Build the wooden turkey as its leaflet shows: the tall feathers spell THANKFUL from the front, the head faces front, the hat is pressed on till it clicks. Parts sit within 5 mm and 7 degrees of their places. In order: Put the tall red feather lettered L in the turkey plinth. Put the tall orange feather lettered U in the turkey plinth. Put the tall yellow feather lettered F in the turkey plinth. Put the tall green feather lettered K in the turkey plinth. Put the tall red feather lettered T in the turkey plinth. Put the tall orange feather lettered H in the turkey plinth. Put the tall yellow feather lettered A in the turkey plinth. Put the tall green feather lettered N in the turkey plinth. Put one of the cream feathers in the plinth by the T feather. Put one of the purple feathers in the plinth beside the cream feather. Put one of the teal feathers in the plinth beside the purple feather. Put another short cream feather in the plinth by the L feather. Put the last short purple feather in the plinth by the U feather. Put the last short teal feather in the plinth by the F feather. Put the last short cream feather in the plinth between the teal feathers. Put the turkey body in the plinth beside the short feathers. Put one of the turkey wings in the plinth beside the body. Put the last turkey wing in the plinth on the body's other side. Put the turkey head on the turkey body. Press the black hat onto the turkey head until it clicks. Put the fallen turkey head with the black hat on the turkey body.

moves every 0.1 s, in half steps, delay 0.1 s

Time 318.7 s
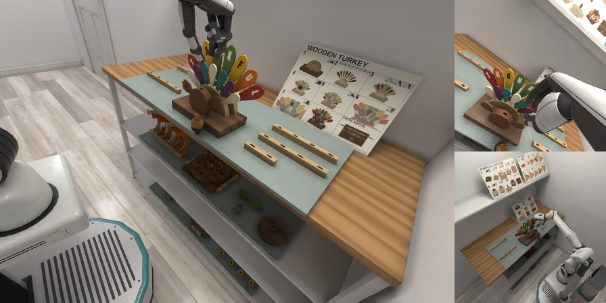C540 R495542402510599514566483573030t518550676i530602678m505602678r486557594l470556585e375498327

R532478430m501500500
R532478436
R526482446
R518488458
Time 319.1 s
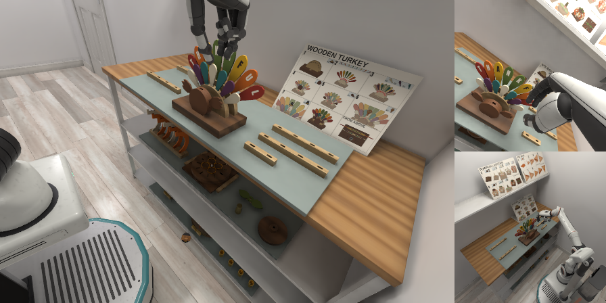C540 R501538389510598514566483573030t518551676i530602678m506602678r486557594l470556585e377498328

R510492476
R504496490
R500500498
hold
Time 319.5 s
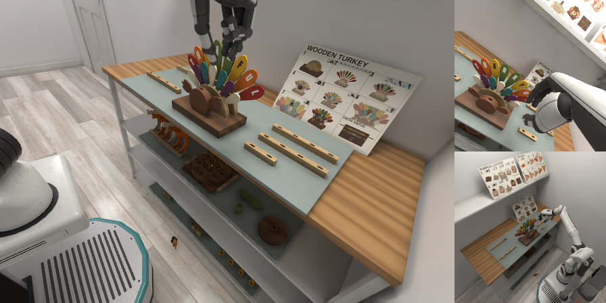C540 R503536385510599514566483573030t518551676i530602678m506602678r486557594l470556585e379498329

R500500500
hold
hold
hold
